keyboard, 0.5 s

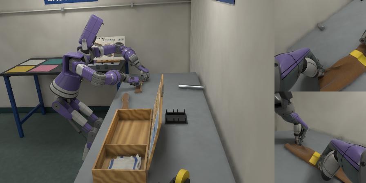R -47 756 2039, 24 88 40, 96 -29 5, 0, tips 21 44 80, 19 40 121, 6 44 74, -10 40 66. L 21 751 2174, -3 100 -5, -97 -1 24, 0, tips 14 -42 125, 21 -49 125, 4 -51 126, -12 -47 121. Base. Camera 1628, -2 37 93, 100 6 0

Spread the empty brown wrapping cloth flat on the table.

L> d3 r14 s3 thumb 2 -18 -10 index -1 11 -6 middle 1 6 -3
